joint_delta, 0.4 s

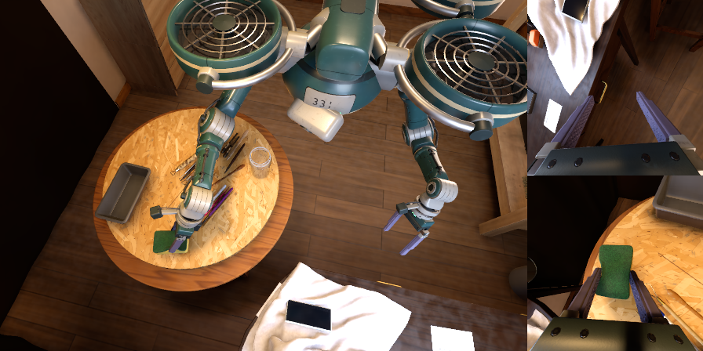R joints 55 23 -34 54 13 -83 -95, 511 -354 67, 32 -42 -85, -93 -30 -20, 52. L joints -3 25 16 105 38 -83 110, 345 314 -13, 43 -15 -89, -83 -47 -32, 80. Torso joints 641. Camera 631 -58 882, -42 -9 -90, -22 98 0

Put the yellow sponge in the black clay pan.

R387681520757572490366498 L500500500500499500500500
